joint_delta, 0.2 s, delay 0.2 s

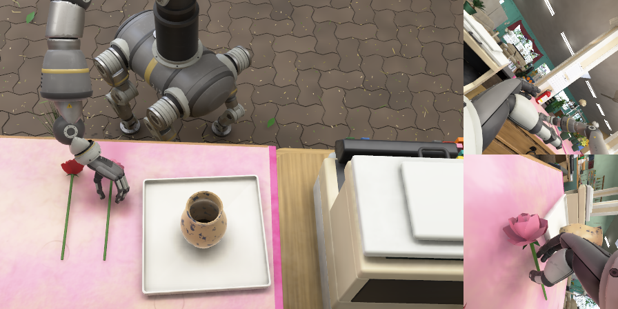R joints -6 121 -36 77 41 34 20, 533 -664 328, 38 -45 -81, 68 73 -9, 25, tips 13 21 104, 18 58 105, 3 58 105, -11 58 102, -23 60 91. L joints 49 31 -10 133 -81 49 -107, 477 33 595, -42 -89 17, -91 42 -3, 81, tips 13 10 103, 18 -89 104, 3 -89 105, -11 -90 102, -24 -88 86. Torso joints 191. Camera 1133 -938 1554, -33 41 -85, 70 71 6

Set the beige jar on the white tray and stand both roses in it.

R501499500501500499499492t500504500i500496500m500495500r500494500l500495500
